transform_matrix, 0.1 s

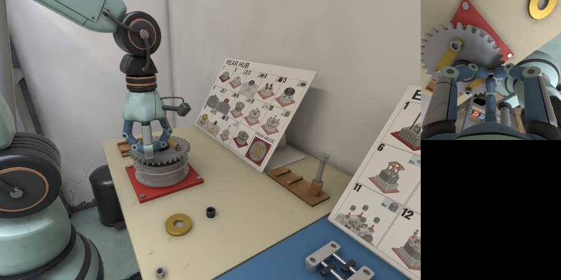R 195 -1 95, -1 0 -100, -98 -22 1, 9, tips 0 -13 132, 12 7 133, -10 5 131. Base. Camera 66 -462 345, 49 76 -42, 84 -54 1
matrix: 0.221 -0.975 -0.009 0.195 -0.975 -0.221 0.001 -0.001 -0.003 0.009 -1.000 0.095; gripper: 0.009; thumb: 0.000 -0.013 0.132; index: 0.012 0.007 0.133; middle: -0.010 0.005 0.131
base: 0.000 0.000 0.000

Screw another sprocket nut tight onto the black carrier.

matrix: 0.466 -0.885 -0.009 0.195 -0.885 -0.466 -0.002 0.000 -0.003 0.009 -1.000 0.095; gripper: 0.015; thumb: 0.000 -0.017 0.132; index: 0.015 0.009 0.133; middle: -0.013 0.007 0.131
